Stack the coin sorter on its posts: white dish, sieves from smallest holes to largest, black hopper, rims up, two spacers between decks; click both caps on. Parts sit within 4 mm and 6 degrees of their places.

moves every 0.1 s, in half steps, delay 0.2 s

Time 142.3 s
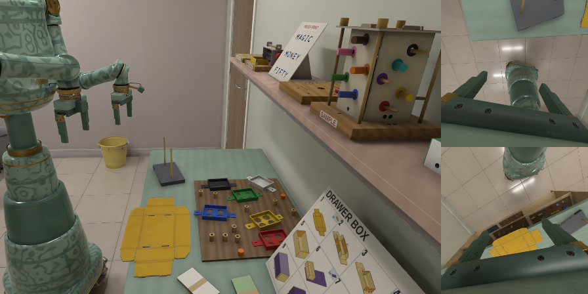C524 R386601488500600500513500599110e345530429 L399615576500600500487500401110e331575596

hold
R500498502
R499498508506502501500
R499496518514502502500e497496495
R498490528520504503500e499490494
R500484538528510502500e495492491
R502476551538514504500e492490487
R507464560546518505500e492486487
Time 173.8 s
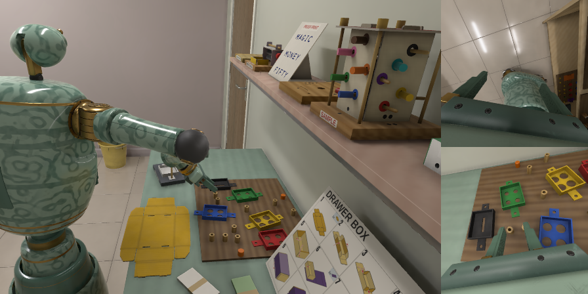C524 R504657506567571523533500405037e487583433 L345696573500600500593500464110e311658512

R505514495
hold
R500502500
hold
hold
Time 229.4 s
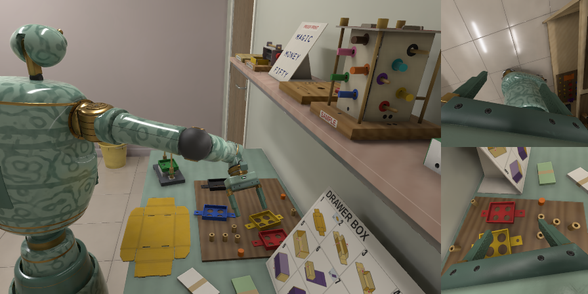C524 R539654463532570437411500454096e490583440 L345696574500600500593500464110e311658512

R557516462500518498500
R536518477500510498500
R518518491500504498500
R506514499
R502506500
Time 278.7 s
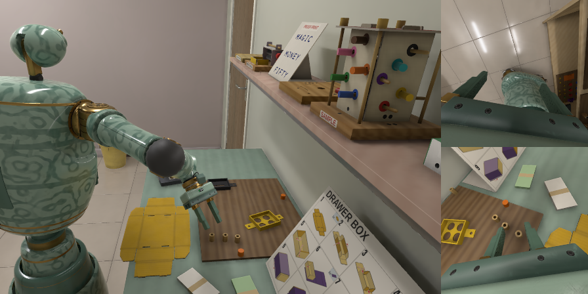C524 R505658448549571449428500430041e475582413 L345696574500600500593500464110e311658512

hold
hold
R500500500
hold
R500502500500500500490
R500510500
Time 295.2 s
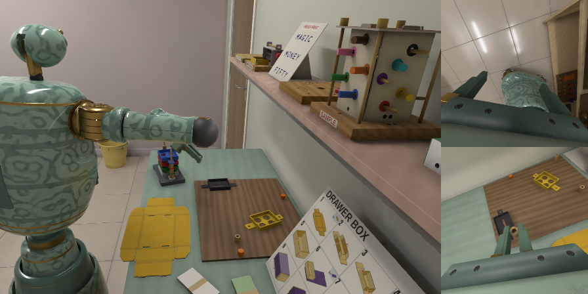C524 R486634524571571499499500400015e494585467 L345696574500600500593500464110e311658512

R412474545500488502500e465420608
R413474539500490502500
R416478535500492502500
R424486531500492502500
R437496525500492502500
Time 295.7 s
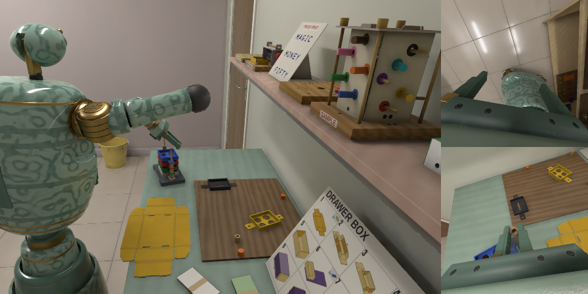C524 R464627537571570508511500401015e486566497 L345696574500600500593500464110e310658513

R459506516
R479512507
R493510503
R498506500
hold
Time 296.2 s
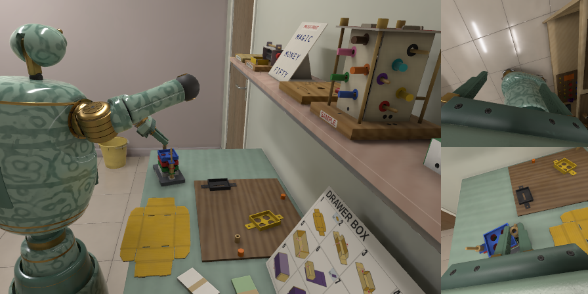C524 R452627542570571511515500401015e476561512 L345696574500600500593500464110e310658513

R500500500
hold
hold
R510498502
R522498501
R528502502
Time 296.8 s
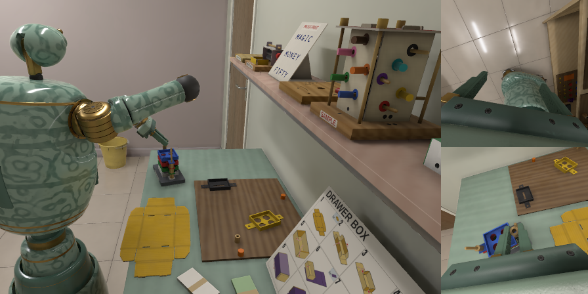C524 R452628542570571511515500401015e476562512 L345696574500600500593500464110e310658513

R526504502
R516506502
R506508501500500498500e498500502
R500510500e497498506 Le505502497
R498510500e499508504
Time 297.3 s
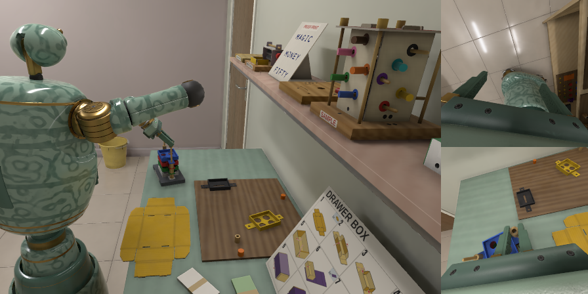C524 R458629543570571511515500401015e481565507 L345696574500600500593500464110e310658513

R500508498e500506502
hold
R500500500
hold
R500502500
R500510500
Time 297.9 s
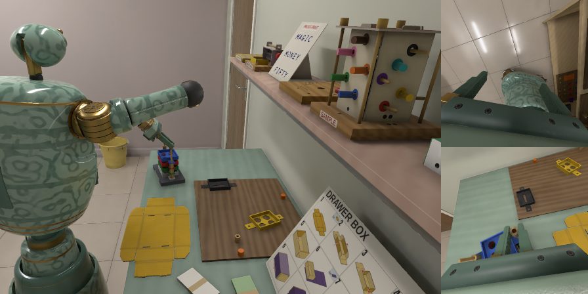C524 R458631543570570511515500401015e480565508 L345696574500600500593500464110e311658512

R500522500
R500536500
R500546500
R500548500
R500542500
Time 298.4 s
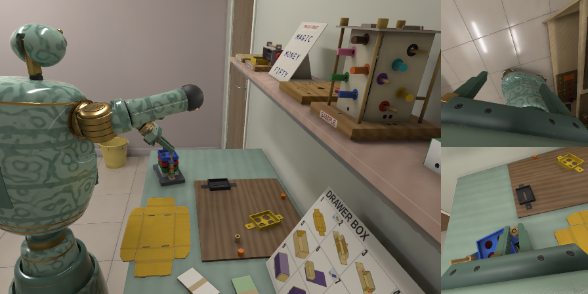C524 R458637543570570510515500401015e480569509 L345696574500600500593500464110e311658512

R500530500
R500520500500500502510
R500510500500498500505
R500502498
R500502500
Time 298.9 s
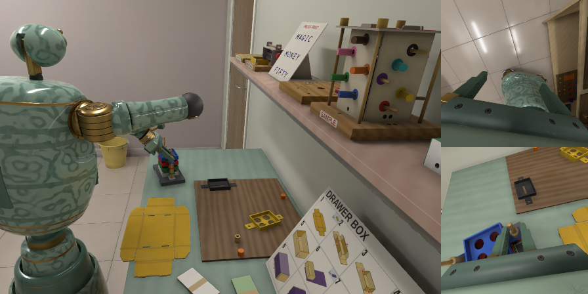C524 R458646543570571511515500401025e480577510 L345696573500600500593500464110e311658512

hold
hold
hold
hold
hold
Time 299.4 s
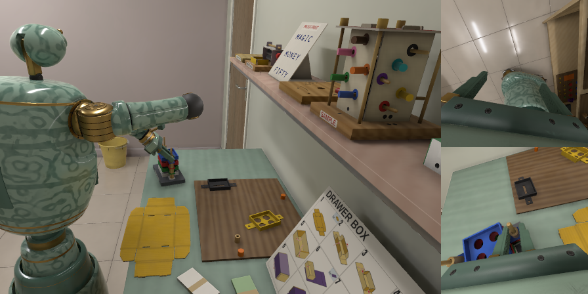C524 R458646543570570511516500401020e480577510 L345696574500600500593500464110e311658512

hold
R490486498
R480474497500500500503
R469464493
R463460490500502500500e474458526
R468470485500504500500
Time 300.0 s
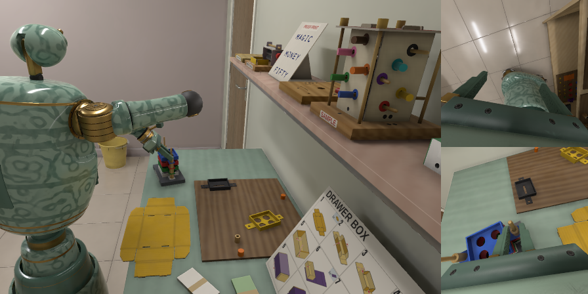C524 R456643543570570511516500401023e478574512 L345696574500600500593500464110e311658512

R479488479500506500500
R493506467500510500500
R507520457500516500507
R525530441498522502500
R543534432498528502506
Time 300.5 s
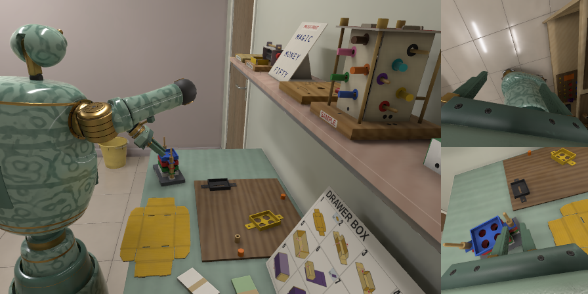C524 R449638538571570508511501401023e473566517 L345696574500600500593500464110e311658512

R561528433500530500500e550526439
R575522437500530500507
R582518440500530500500
R585514447500530500508
R588508453500528498500
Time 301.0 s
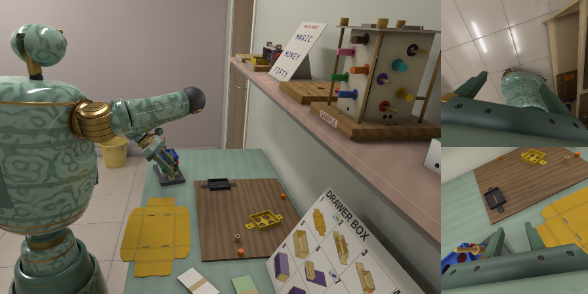C524 R463646521570571490486500401044e483571504 L345696574500600500593500464110e311658512

R590506453500526498507
R590508453500526500500e521526390
R590508453500526500507e510536396
R592506454500526498500e502532407
R592504454500526498508e498516425
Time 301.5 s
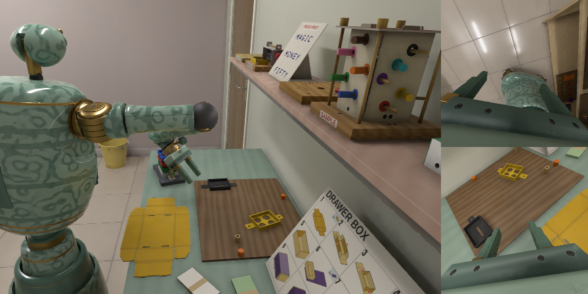C524 R485649508565571473462500407059e494577474 L345696574500600500593500464110e311658512

R592506456500526498500
R592506456500526498507
R590506455500526498500
R590506455500526500508
R592506458500526500500
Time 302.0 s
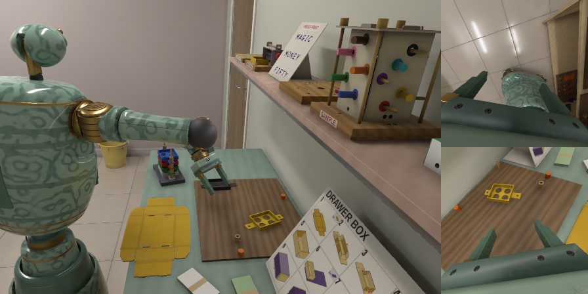C524 R512652494555571456437500422080e493582453 L345696574500600500593500464110e311658512

R592506458500526498507
R592506458500526498500
R587508461500524498505
R574512465500520498500
R559516475502516498500
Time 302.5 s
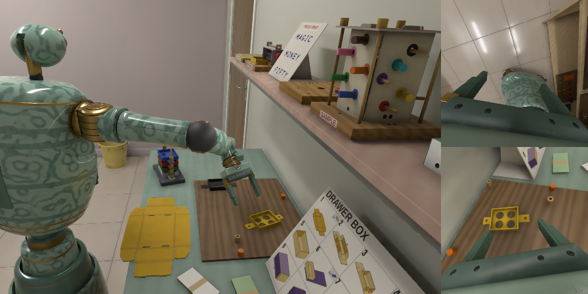C524 R537654481542570442419500441095e493582451 L345696574500600500593500464110e311658512

R539520486502510498500
R519520497500504500500
R508512503
R502506502
hold
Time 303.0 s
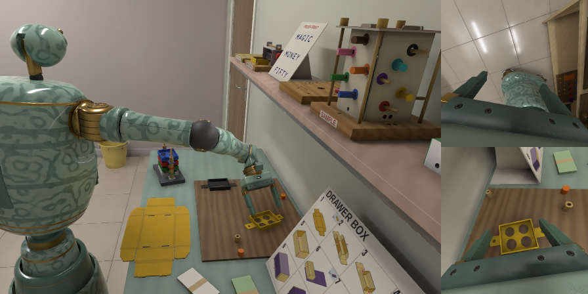C524 R551659474533570437412500453100e494585459 L345696574500600500593500464110e311658512

hold
hold
R498510502500500498497
R498522500502500498496
R500530500
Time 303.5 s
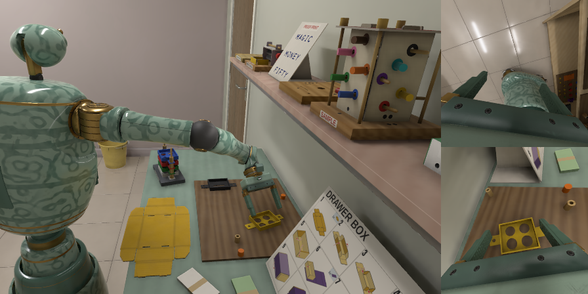C524 R551661475534570437412500453100e494585459 L345696574500600500593500464110e311658512

R500534500500500500497
R498528502
R498520500500500500497
R498510500
R500502500500500500497
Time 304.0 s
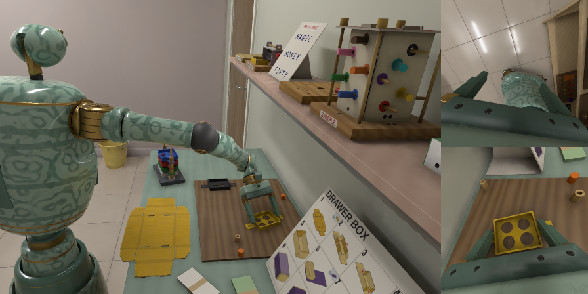C524 R551669475534570437412501453090e494588463 L345696574500600500593500464110e311658512

hold
hold
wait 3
R500492500
R500482500
R498464500500498500500
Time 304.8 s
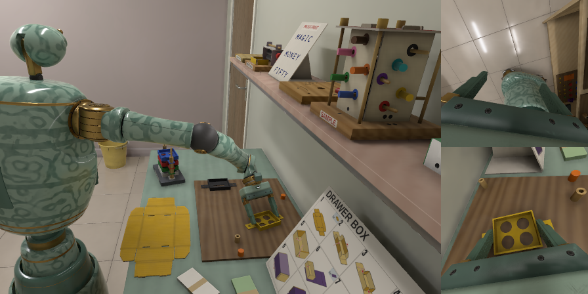C524 R551669475534570437412500453088e494589464 L345696574500600500593500464110e311658512

R493450505500496500500
R481448515502492500500
R470450526500488500500
R453456541500480500500
R439462555500474500500
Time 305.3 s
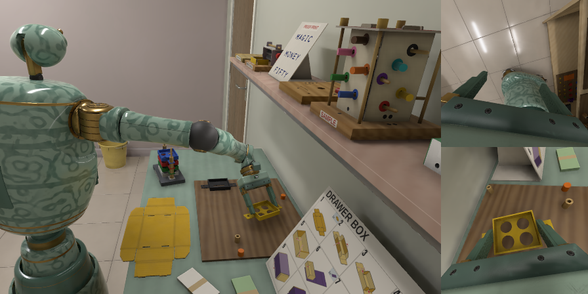C524 R548658477537571440414501448088e494585457 L345696574500600500593500464110e311658512

R432462562498472500500
R429462564498470500500
R427462564500468500500
R427462564500468502500
R427462565498470502500
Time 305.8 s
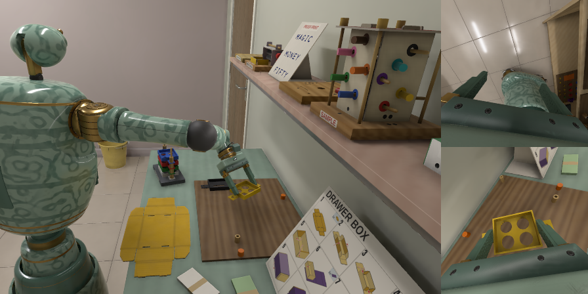C524 R531647493552570451431501428088e493582452 L345696574500600500593500464110e311658512

R427462567498470500500e507482535
R427464565500468500500
R427462564500468500500
R425462565500470502500
R425466565500470502500
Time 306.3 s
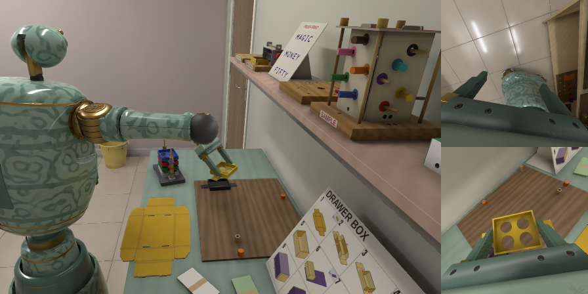C524 R511637511564570469456501410088e494579459 L345696574500600500593500463110e311658512

R423468565498468500500
R419470562498468500500
R418474560500468500500
R416480558500468500500
R414484557500468502500
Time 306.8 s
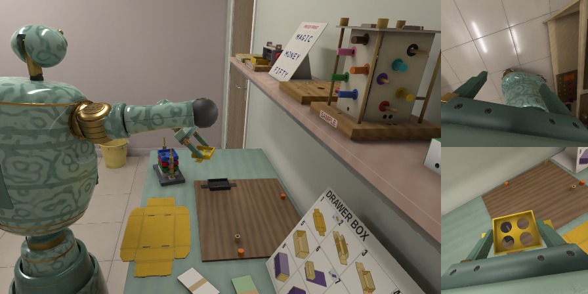C524 R490628528571570489484500401088e493572475 L345696574500600500593500464110e311658512

R412486555500468502500
R411490553500468500500
R409494553500468500500
R409498551500468502500e460500573
R414500545500470502500e461508565
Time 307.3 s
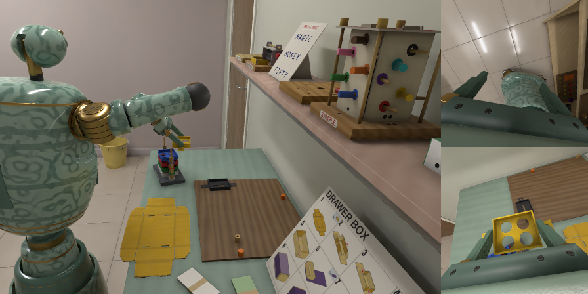C524 R466624544571570511515500401088e486565497 L345696574500600500593500464110e311658512

R423508539502474502500
R436514533502478502500
R458518522500486500500
R480518511500492500500
R493512503e493504507
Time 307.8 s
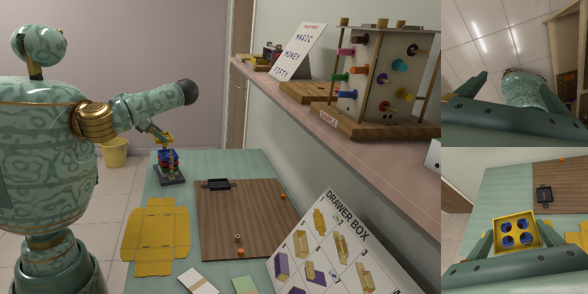C524 R445626555566570528539500408088e475566514 L345696574500600500593500464110e311658512

R498506500e498490502
hold
hold
hold
R514500504
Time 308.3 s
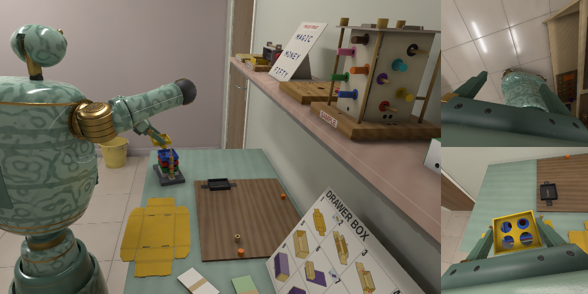C524 R444628556565570529541501409088e473566517 L345696574500600500593500464110e311658512

R525500510
R530500513
R529502511
R519506507500502500500
R508508503
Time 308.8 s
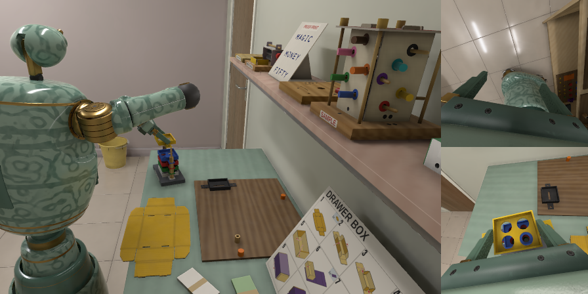C524 R449628558565570529541500409088e476569514 L345696574500600500593500464110e311658512

R500510500
R498512500
R500508500
hold
hold
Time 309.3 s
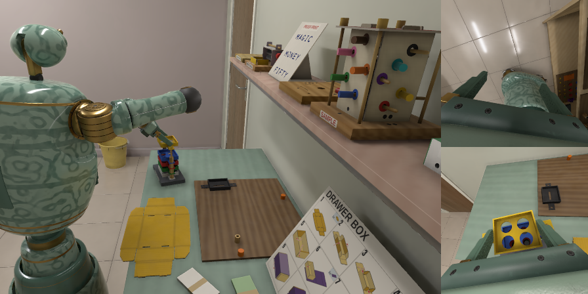C524 R450631559565570528540500408088e478572513 L345696574500600500593500464110e311658512

hold
R498510498
R498522498
R500532500
R500538500
R500530500
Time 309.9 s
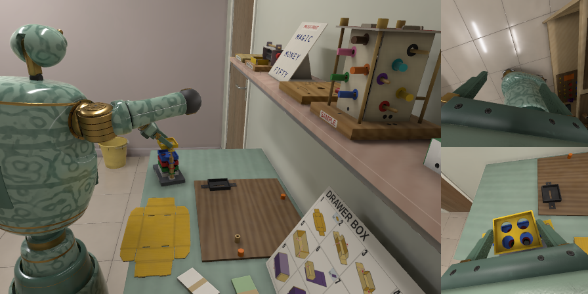C524 R450634558565570529540500408088e478574513 L345696574500600500593500464110e311658512

R500518500500500500508
R498508498
hold
R500500500
hold
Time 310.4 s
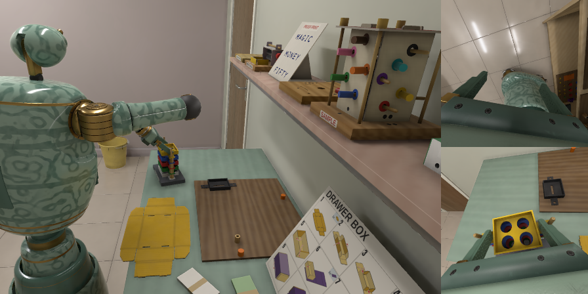C524 R450641558565570528540500408096e477579514 L345696574500600500593500464110e311658512

hold
hold
R491488494
R481474491
R474464488
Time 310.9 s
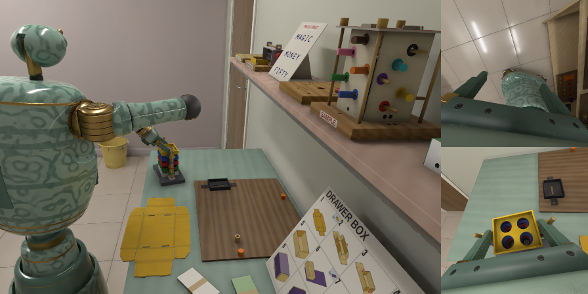C524 R450641558565571528540500408096e477579514 L345696574500600500593500464110e311658512

R472460483e484458514
R487464480500504500500e496464501
R506474475500506500495
R533488469500510500500
R554496464500514500488
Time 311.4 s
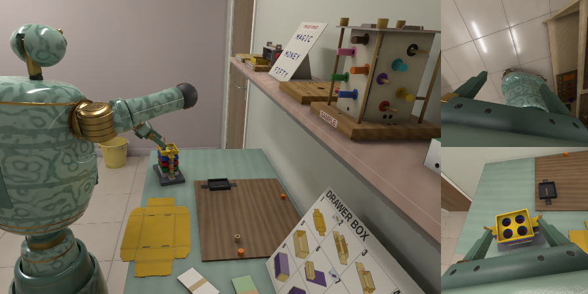C524 R445631554565570528539500408096e474570516 L345696574500600500593500464110e311658512

R574498457500518500500
R585498451500520500492
R587500449500522500500
R589500447500522500493e543524404
R589500447500520498500
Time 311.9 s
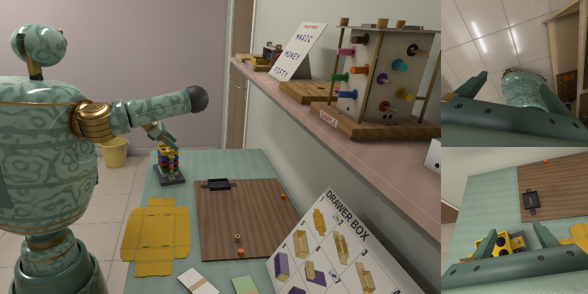C524 R464630543569571518524501403075e485568501 L345696574500600500593500464110e311658512

R586502443500522498493
R583504438498522500500
R579506433498522500495
R574510429500522498500
R567514423500522498496
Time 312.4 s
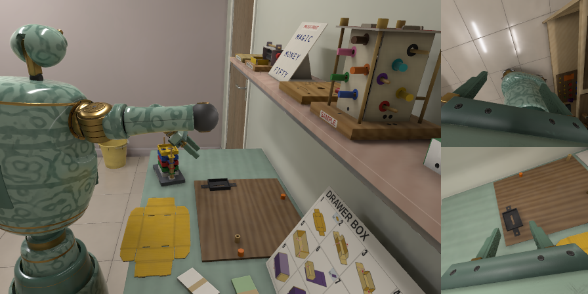C524 R488631527570571503504500400056e494575473 L345696574500600500593500464110e311658512

R559518420500522498500
R554522415500524500497
R548524412500522500500
R543526409498522500500
R537526409498522498500
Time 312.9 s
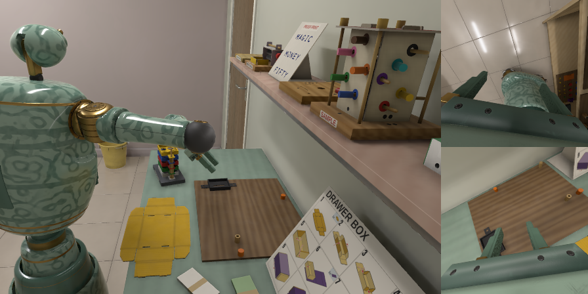C524 R505636505569571488482501402049e492581447 L345696574500600500593500464110e311658512

R533528408500520498496
R531530408500520500500e461512427
R531532406500522500500e462512433
R533530408500522500500e461510437
R531530408500520500496e460508447
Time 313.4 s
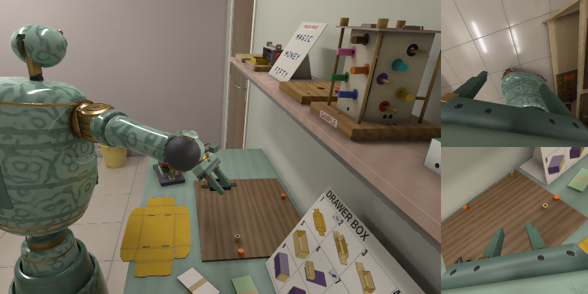C524 R515645479566571474463500407045e483585426 L345696573500600500593500463110e311658512

R531530408500520500500e463504454
R530530412500520500500e466502460
R526532425500516500500e475506476
R519534440498512500500
R512528463500508500500
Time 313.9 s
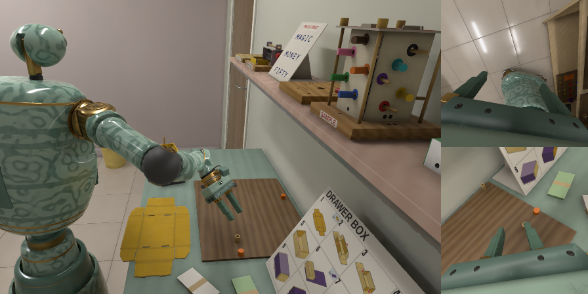C524 R524654454559571462445500416041e473586412 L345696574500600500593500464110e311658512

R505522483500504500500
R501514494
R500506500
hold
hold
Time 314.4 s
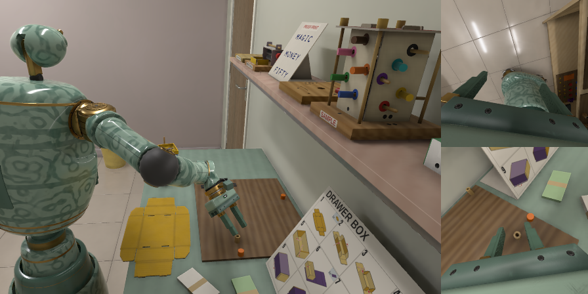C524 R526660447557571458441500419041e471587410 L345696574500600500593500464110e311658512

R498510500500500500490
R500522500500500500486
R500530500e521488521
R500532500e526478526
R500526500e522486526
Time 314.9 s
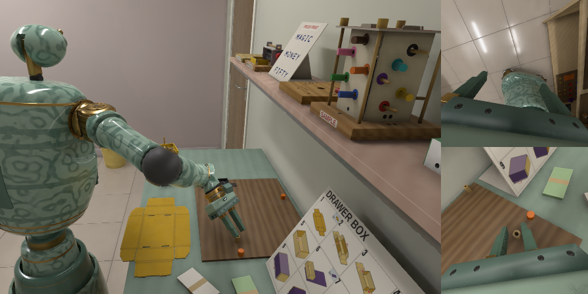C524 R526664447557571458441500419027e473587412 L345696574500600500593500464110e311658512

R498518500e514492516
R498510500e508496511
R500502500e503498505
hold
R500498500500500500473
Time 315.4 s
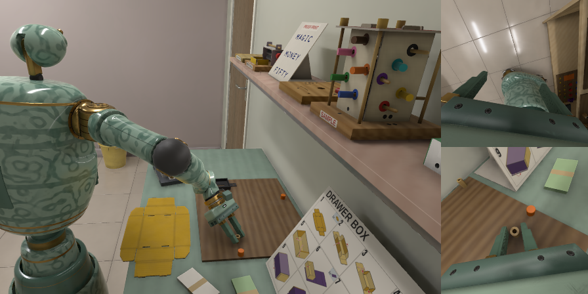C524 R526669447557571458441500419027e478583417 L345696574500600500593500464110e311658512

hold
hold
hold
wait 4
R498490500
R498480500
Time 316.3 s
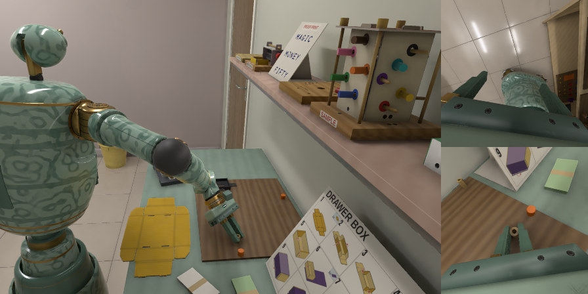C524 R526669447557571458441500419016e478583417 L345696574500600500593500464110e311658512

R498464502
R496450510500498498500
R492452525500492498500e486500484
R485460542500486500500
R476468565500480500500
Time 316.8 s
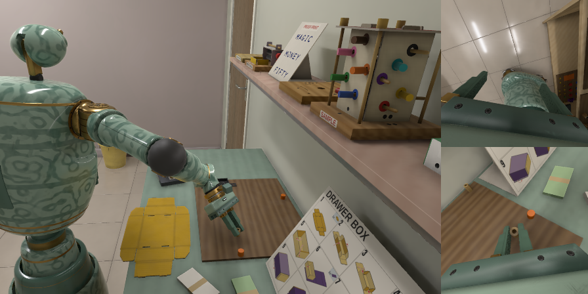C524 R526662448558571459442500419016e475582414 L345696574500600500593500464110e311658512

R469474582500476500500
R467476594500472500500e527506535
R464478598500470500500e530508541
R462476599500470500500e533506548
R462476599500470500500
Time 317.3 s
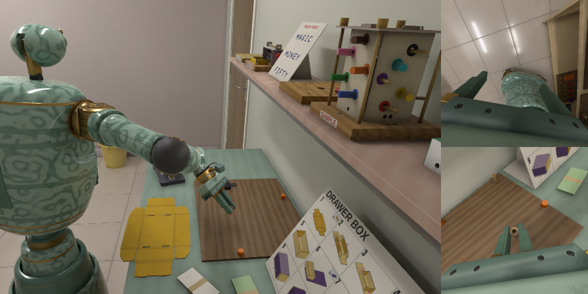C524 R519653467565571471459500409016e478582418 L345696574500600500593500464110e311658512

R464476598500470500500
R464476598500470500500
R462476599500470500500
R462476599500470500500
R462476599502470500500
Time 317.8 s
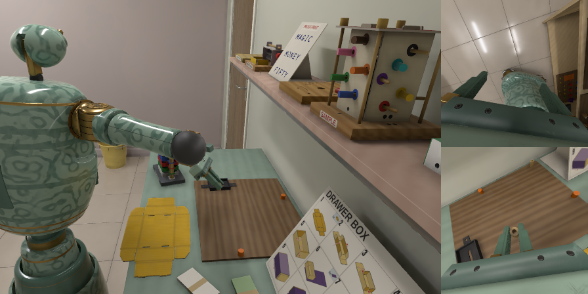C524 R508646495570570491487500401016e487583434 L345696574500600500593500464110e311658512

R460476597502468500500
R457476596500468500500
R451474594500468500500e510486578
R445474591502468500500
R438474585502468500500
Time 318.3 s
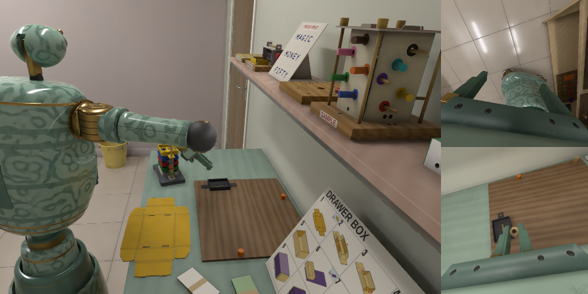C524 R497640522570570512516500401016e493583455 L345696574500600500593500464110e311658512

R431476578500468500500
R426476573500468500500
R418476568500468502500
R415474564500468502500
R412476557502468500500
